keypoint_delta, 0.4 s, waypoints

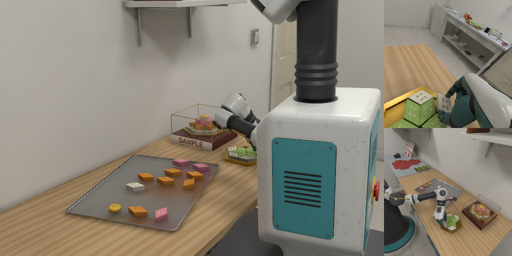R 252 560 1435, 3 97 26, 100 -1 -7, 18, tips 15 22 125, 15 66 126, 7 44 66, -10 41 60, -21 40 54. Base. Camera 610, -1 32 95, 100 2 0

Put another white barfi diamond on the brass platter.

R501512501513500498483500501t501507499i502493499m500500500r500500500l500499501 B500500500
